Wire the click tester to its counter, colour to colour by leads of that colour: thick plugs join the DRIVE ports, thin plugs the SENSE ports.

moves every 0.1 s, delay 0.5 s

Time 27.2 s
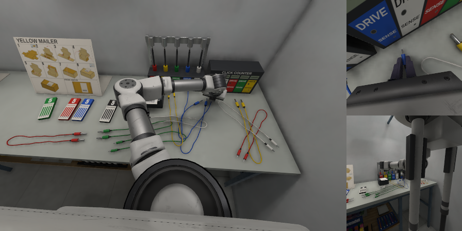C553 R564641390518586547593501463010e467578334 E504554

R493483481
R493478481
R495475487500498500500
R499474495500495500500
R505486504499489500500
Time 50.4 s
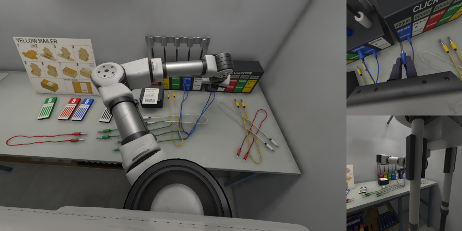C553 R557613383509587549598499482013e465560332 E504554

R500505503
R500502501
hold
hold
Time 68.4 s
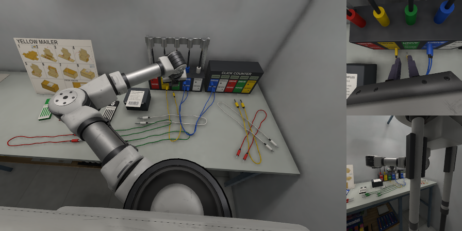C553 R505624397492587549599500516019e438572312 E504554

hold
hold
hold
hold
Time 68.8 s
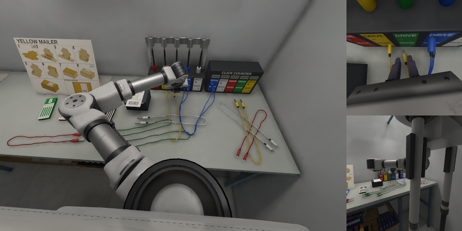C553 R506631396492587549599500516019e438574313 E504554

R499508502
R498516504
R499521503
R500521501
R500518500500499500500
R500512500
R500506500
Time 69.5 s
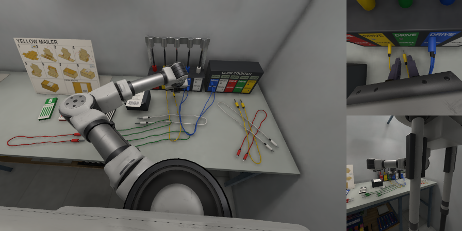C553 R506634397492587549599500516019e438576313 E504554

hold
R500501500500500500481
hold
hold
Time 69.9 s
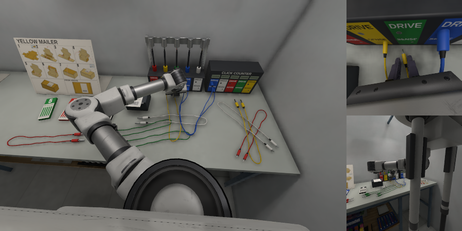C553 R506642397492587549599500516019e439579313 E504554

hold
hold
hold
hold
hold
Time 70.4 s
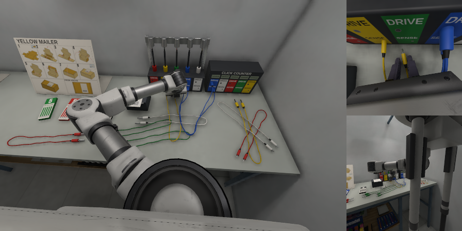C553 R505642397491586549599500517017e439579313 E504554

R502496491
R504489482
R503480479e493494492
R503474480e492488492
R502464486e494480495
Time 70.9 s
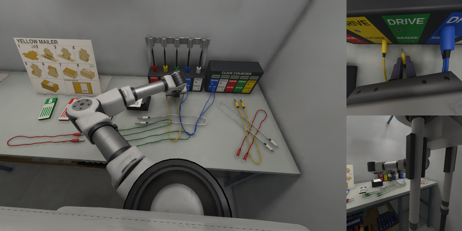C553 R505642397491587549599500517010e439579313 E504554

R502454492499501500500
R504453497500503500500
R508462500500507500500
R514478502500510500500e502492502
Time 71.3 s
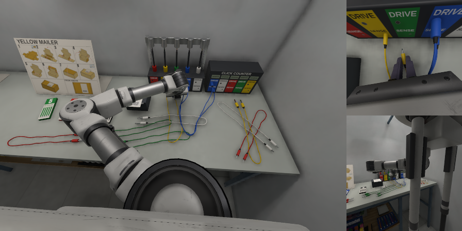C553 R507634389492586550599500516010e436576310 E504554

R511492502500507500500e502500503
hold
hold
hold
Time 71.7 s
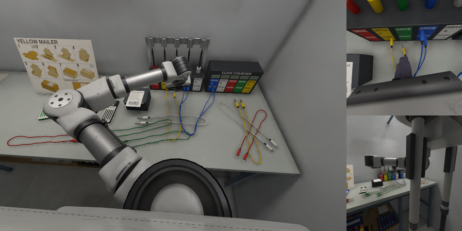C553 R509615387495587550599500511000e435565309 E504554

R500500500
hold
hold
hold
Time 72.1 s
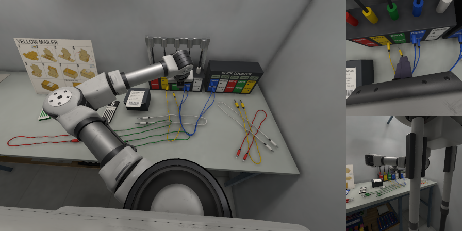C553 R512614387498587550600500505000e436566310 E504554

hold
R496501506500495500520
R492503512500489500500
R490512515500488500500
R490521515500489500500
R493530511500493500500
R495533507
R497526504
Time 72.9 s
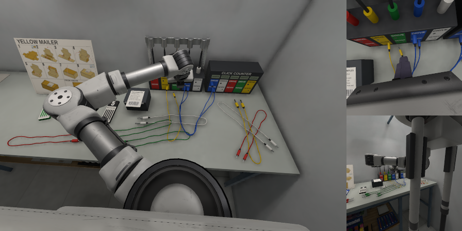C553 R511614389495587550599500510000e437566311 E504554

R499517502
R500509501
R500504501
hold
